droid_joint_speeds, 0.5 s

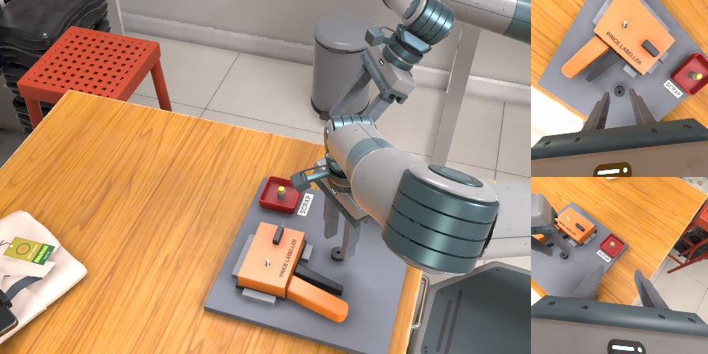R joints 90 13 -68 125 -110 99 70, 514 79 158, 44 32 -84, 58 -81 0, 70. L joints -38 134 35 131 -71 60 115, 449 285 65, 0 0 -100, 79 -61 0, 45. Torso joints 519. Camera 283 1009 1006, 27 -63 -72, -93 -38 -2

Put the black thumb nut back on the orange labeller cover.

[0.00, 0.00, 0.00, 0.00, 0.00, 0.00, 0.00, 0.45, -0.02, 0.01, -0.02, 0.01, -0.04, -0.03, 0.03, 0.65, 0.000]
